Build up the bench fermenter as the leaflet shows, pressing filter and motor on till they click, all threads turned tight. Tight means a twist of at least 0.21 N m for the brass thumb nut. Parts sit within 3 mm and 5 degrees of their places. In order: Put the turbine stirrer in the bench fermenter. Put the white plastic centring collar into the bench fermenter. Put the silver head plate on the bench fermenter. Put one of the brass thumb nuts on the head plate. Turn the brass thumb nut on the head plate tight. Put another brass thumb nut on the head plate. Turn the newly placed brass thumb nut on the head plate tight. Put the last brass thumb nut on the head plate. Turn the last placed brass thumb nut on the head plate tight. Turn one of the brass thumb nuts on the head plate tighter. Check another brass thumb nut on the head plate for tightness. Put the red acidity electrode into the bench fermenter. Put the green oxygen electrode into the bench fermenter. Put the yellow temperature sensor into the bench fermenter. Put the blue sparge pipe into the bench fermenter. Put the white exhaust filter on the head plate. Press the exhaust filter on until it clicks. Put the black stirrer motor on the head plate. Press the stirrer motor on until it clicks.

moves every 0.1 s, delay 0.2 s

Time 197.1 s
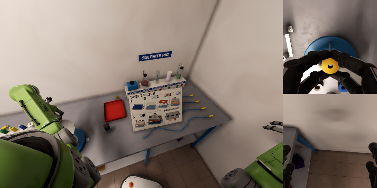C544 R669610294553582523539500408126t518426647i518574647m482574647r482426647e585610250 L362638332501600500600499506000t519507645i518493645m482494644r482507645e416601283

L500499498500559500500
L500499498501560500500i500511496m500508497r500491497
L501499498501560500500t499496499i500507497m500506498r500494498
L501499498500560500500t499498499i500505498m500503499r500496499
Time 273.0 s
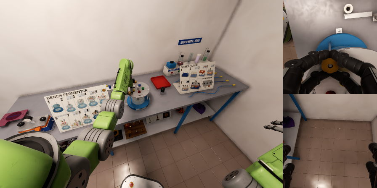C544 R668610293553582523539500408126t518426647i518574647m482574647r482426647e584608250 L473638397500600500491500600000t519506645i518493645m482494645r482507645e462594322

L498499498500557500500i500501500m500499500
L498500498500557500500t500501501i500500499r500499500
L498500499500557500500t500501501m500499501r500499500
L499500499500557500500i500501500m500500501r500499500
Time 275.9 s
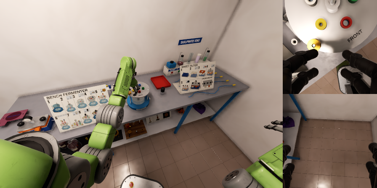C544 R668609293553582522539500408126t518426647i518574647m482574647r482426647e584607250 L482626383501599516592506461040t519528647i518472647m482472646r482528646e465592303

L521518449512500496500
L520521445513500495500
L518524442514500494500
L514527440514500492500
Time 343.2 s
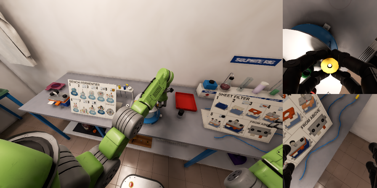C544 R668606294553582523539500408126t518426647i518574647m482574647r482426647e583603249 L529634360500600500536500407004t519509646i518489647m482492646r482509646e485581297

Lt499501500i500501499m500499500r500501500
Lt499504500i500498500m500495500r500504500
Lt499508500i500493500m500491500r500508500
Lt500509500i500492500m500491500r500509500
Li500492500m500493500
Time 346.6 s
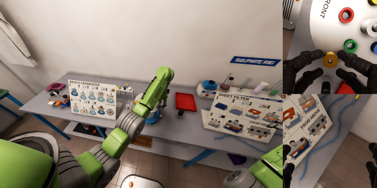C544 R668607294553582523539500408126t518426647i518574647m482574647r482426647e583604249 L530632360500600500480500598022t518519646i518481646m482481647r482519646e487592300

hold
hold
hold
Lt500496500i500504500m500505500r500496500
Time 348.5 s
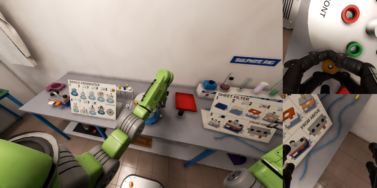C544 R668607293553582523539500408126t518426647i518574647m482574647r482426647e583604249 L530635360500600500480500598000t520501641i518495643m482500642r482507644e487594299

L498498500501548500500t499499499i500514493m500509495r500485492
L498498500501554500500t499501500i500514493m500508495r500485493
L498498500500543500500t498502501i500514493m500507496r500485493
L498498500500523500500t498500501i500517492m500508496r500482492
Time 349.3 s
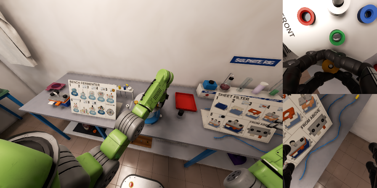C544 R668607294553582523539500408126t518426647i518574647m482574647r482426647e583604250 L529635360500600500554500584000t521498640i518489646m482502642r482512646e486590298

Lt499511504i500506497m500494501r500493497
Lt499518506i500495500m500483504r500503500
Lt499521506i500492500m500480504r500507500
Lt498524507m500478505
Lt498525507m500476505r500505500
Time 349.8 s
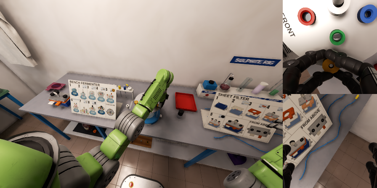C544 R668607294553582523539500408126t518426647i518574647m482574647r482426647e583604250 L530635360500600500554500584000t521502641i518486646m482497642r482514646e486589299

Lt497508502m500489502
Lt499499500i500499500m500499500
Lt499496499m500504499
Lt500495499
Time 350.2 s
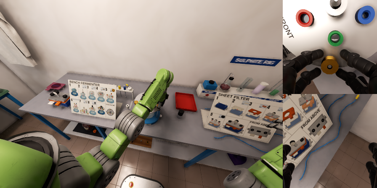C544 R668607294553582523539500408126t518426647i518574647m482574647r482426647e583604249 L529635361500600500555500583026t519524647i518482647m482476647r482519646e486589298

Lt500498500
Lt500499500m500501500
hold
L499494499t500502500i500498500m500499500r500502500
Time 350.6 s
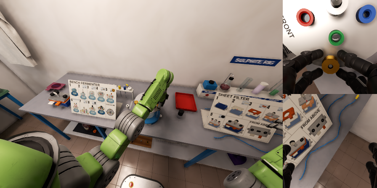C544 R668607294553582523539500408126t518426647i518574647m482574647r482426647e583604250 L529635360500600500556500583022t518519647i518481647m482480646r482519646e486589299

L499485499
L498476503500491499500
L495471510500475499500
L493474517500461500500
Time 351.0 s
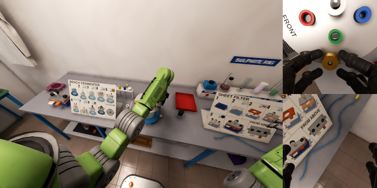C544 R668607294553582523539500408126t518426647i518574647m482574647r482426647e583604249 L530631360500600500554500584025t518521647i518480647m482480646r482520646e486588299

L492481521499452500500
L491488523500448500500
L490492524500447500500e501493520
L489495524500446500500e500490518
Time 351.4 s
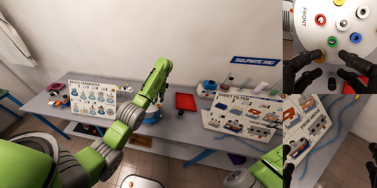C544 R668607294553582523539500408126t518426647i518574647m482574647r482426647e583604250 L527622368500600500498500600026t518521647i518479647m482479646r482521646e487582305

Re501499501 L490496524501446500500e500493519
L489499524501446500500
L489500524501446500500
L488503524501447500500
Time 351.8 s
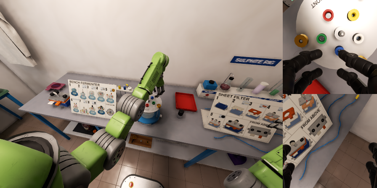C544 R668606293553582523539500408126t518426647i518574647m482574647r482426647e583603249 L523620380500600499421500561026t518521647i518479647m482479646r482521646e487578315

L488505525501447499500
L487509525501446499500
L486514525501447500500
L489519519501458500500
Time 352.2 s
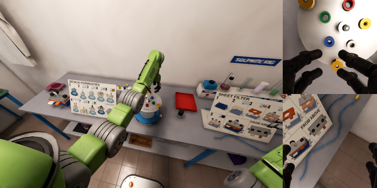C544 R668606293553582523539500408126t518426647i518574647m482574647r482426647e583603249 L518622391500600499401500487026t518521647i518479647m482479646r482521646e486578323

L494522510501476499500
L497522503501490499500
L498518500
L498511499
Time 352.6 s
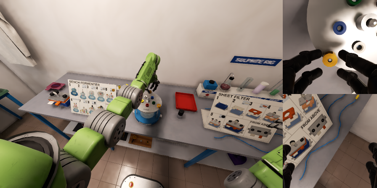C544 R668606293553582523539500408126t518426647i518574647m482574647r482426647e583603249 L516630397500600499414499449026t518521647i518479647m482479646r482521646e485577326

L498505498
hold
hold
hold
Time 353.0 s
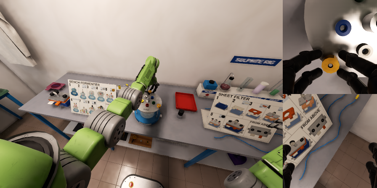C544 R668606293553582523539500408126t518426647i518574647m482574647r482426647e583603249 L515634397500600500415500448026t518521647i518479647m482479646r482521646e485579326

hold
hold
L498499497
hold
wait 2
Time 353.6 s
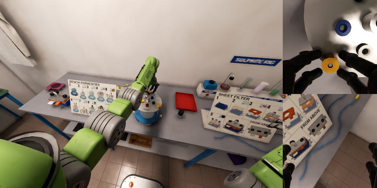C544 R668606293553582523539500408126t518426647i518574647m482574647r482426647e583603249 L515634397500600500415500448026t518521647i518479647m482479646r482521646e485580326

Lt500495500i500505500m500504500r500495500
hold
Lt500495500i500505500m500504500
Lt500495500i500505500m500504500r500495500
Lt500495500i500505500m500504500r500495500
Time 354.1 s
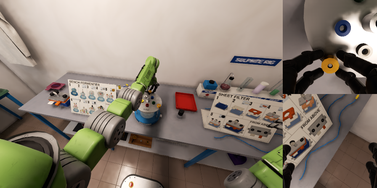C544 R668606293553582523539500408126t518426647i518574647m482574647r482426647e583603249 L515634397500600500415500448017t518516647i518484647m482483646r482517646e485580326

Lt500495500i500505500m500504500r500495500
Lm500504500r500496500
Lt500497499i500504499m500504499r500496499
Lt500492496i500512494m500511495r500489495
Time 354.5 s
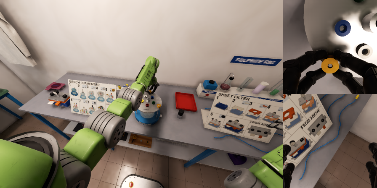C544 R668606293553582523539500408126t518426647i518574647m482574647r482426647e583603249 L515634397500600500415500448007t518512647i518488647m482487646r482512647e485580326

Lt500492496
L498498498500512500500t500492496i500512494r500490495
L498498498501532500500t500491496i500513494m500508496r500489495
L498498498501547500500t500490496i500516493m500510496r500488495
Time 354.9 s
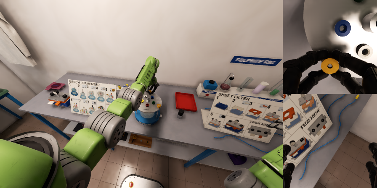C544 R668606293553582523539500408126t518426647i518574647m482574647r482426647e583603249 L515635397500600500414500450003t519510646i518490646m482492644r482509645e485580326

L498497498500553500500t499490495i500517492m500511495r500488494
L498497498500542500500t499489494i500518491m500514493r500484492
L498497498500521500500t499489495m500515493r500483492
Lt499492497i500513495m500510496r500488495
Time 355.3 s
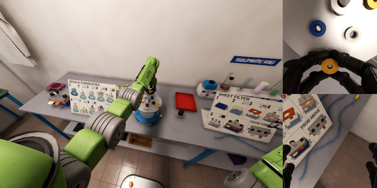C544 R668606293553582523539500408126t518426647i518574647m482574647r482426647e583603249 L515635397500600499401500513000t519506645i518494644m482494644r482506644e485579326

Lt499495498i500509497m500506498r500492497
Lt499496498i500508497m500505498r500493497
L498498498t499497499i500506498m500503499r500495499
Lt499499499i500504498m500501499r500497499
L498498498500510499500t499499500i500502499m500500501r500498500
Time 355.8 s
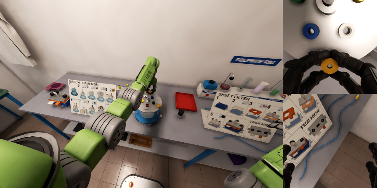C544 R668606293553582523539500408126t518426647i518574647m482574647r482426647e583603249 L515634397500600500403500523000t519507645i518493645m482493644r482506645e485579326

L498498498500531499500e500493500
Re503503502 L498499498501547500500t499499500r500499500
L498499498501553500500t499500500i500502500m500499500
L498499498500544500500t500501500i500502500r500500499
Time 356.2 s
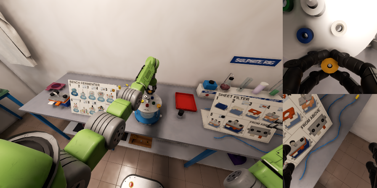C544 R668607293553582523539500408126t518426647i518574647m482574647r482426647e583604249 L515636397500600500413501550000t519507646i518491646m482492645r482507646e485580326

L498499498500523500500i500501500
Lm500499501r500500499
Lt499501500m500498501r500500501
L498499498500500500500
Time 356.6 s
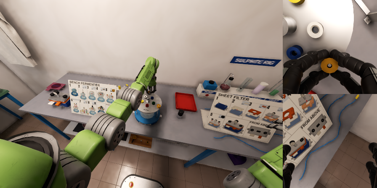C544 R668607293553582523539500408126t518426647i518574647m482574647r482426647e583605249 L515635397500600500448500585001t519507646i518490647m482492645r482509646e484579326

Li500501499
Lt500501501
Lt500494498i500511496m500507497r500491496
Lt500483492i500525487m500522488r500476487
Lt500479488i500532481m500529483r500470481
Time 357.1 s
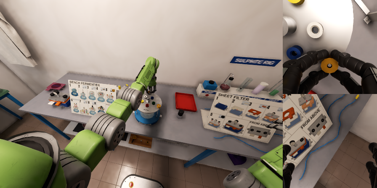C544 R668607293553582523539500408126t518426647i518574647m482574647r482426647e584605249 L515635397500600500448500585001t519508646i518491646m482492646r482508646e485579326

Lt499481489i500530481
L498498498500510500500r500472482
L498498499500530500500t498482489i500532478m500527481r500470479
L498498499500547500500t498480487i500536474m500529478r500466475
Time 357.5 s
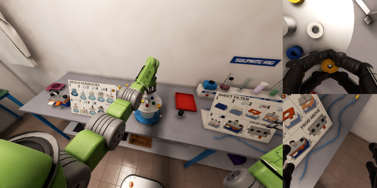C544 R668607293553582523539500408126t518426647i518574647m482574647r482426647e583605249 L515635397500600500452500588000t520500643i518495645m482498643r482504644e485578326

L498498498501553500500m500529479r500466476
L498498498501544500500
L498498498500523499500t498480486i500541469m500532475r500462471
L498498499500507499500i500542468r500461470
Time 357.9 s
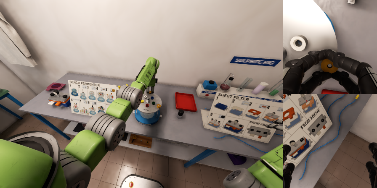C544 R668607293553582523539500408126t518426647i518574647m482574647r482426647e583605249 L515635397500600500511500599000t520498642i518492646m482499643r482506645e485576326

Lt498480486i500543467m500532475r500460469
hold
L497499498500510500500
L497499498500531500500
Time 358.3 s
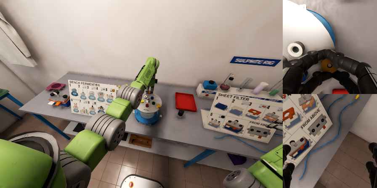C544 R668607293553582523539500408126t518426647i518574647m482574647r482426647e583605250 L516635397500600500523500597000t521497641i518491647m482499643r482507646e485576326

L497499499500547500500i500545466r500458468
L498499499501553500500e500497501
L498500500501545500500
L498499500500525499500
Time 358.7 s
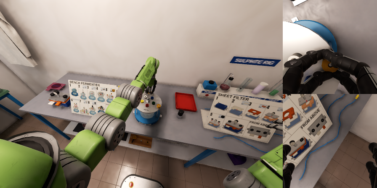C544 R668607294553582523539500408126t518426647i518574647m482574647r482426647e584605250 L515635397500600500572500570000t521495640i518489648m482500642r482508647e485574326

Li500547465r500457467
L499499501500502500500
Lt497483488
hold
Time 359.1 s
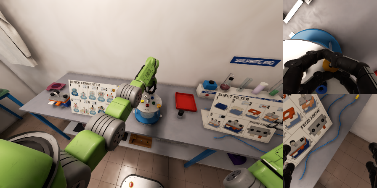C544 R669607294553582523539500408126t518426647i518574647m482574647r482426647e584605250 L515635397500600499585500553000t521494640i518489648m482501642r482508647e485573326

hold
L499500501501525500500e500503500
L499500501501546500500e500502500
L500500501500536500500
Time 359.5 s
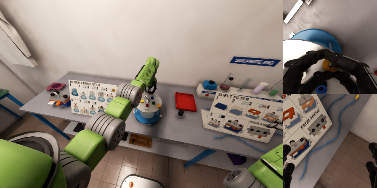C544 R669607294553582523539500408126t518426647i518574647m482574647r482426647e584605250 L515635397500600500591500542000t521494640i518489648m482501642r482508647e485574326

hold
L501501500500504500500
Lm500531475
hold
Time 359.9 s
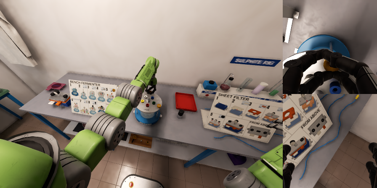C544 R669607294553582523539500408126t518426647i518574647m482574647r482426647e584605251 L515635397500600500599500512000t521493640i518488648m482501642r482506646e485573327

Li500547466m500531476r500459469
L502501500t497492494i500537476m500521485r500469479
Lt498510502i500514492m500499499r500491494
Lt498523506i500495498m500482504r500509499
Lt498524507i500493499m500481505r500511500
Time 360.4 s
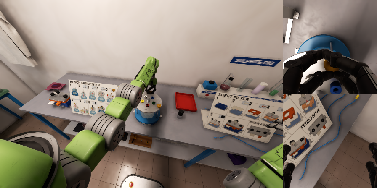C544 R669607294553582523539500408126t518426647i518574647m482574647r482426647e584605251 L515635397500600500599500511000t521494640i518488648m482501642r482508647e485573327

Lt498526508
Lt498523506r500512502
Lt498525506i500498500r500513502
Lt498526507r500514503
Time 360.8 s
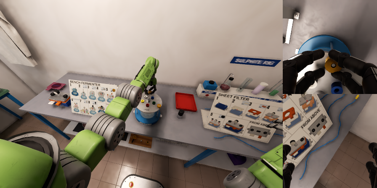C544 R669607294553582523539500408126t518426647i518574647m482574647r482426647e585605251 L515635397500600500599500511007t520505642i518482647m482483647r482511645e485573327

Lt498527507r500514503
Lt497528507r500514503
Lt497530506
Lt497531506r500514503
